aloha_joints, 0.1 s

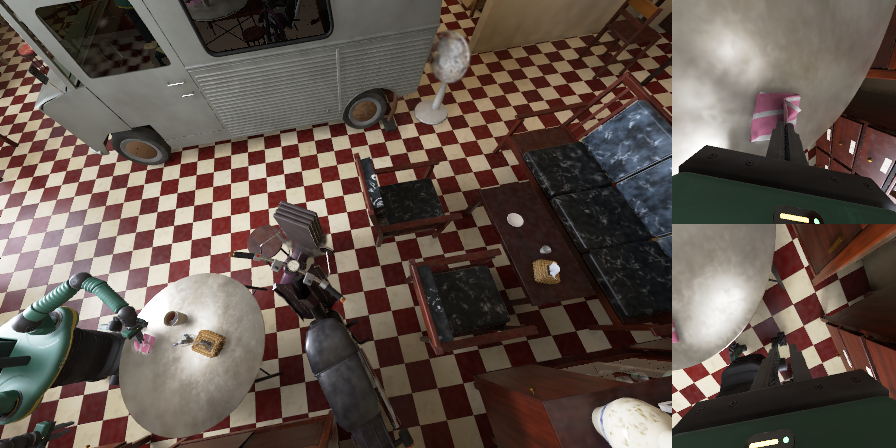R joints 32 11 23 120 -5 50 -6, 404 -264 797, 0 0 -100, -1 -100 0, 20. L joints 54 85 74 91 132 -63 -171, 505 133 657, -12 -58 -81, -17 -79 59, 3. Torso joints 433. Base. Camera 1788 309 2235, -9 39 -92, 99 8 -6
[0.939, 1.483, 1.294, 1.580, 2.311, -1.106, -2.977, 0.03, 0.558, 0.190, 0.396, 2.097, -0.094, 0.871, -0.096, 0.18, 0.433, 0.000, 0.000, 0.000]

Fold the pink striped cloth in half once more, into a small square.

[0.950, 1.517, 1.308, 1.558, 2.306, -1.130, -2.997, 0.05, 0.564, 0.191, 0.404, 2.097, -0.096, 0.870, -0.093, 0.18, 0.433, 0.000, 0.000, 0.000]
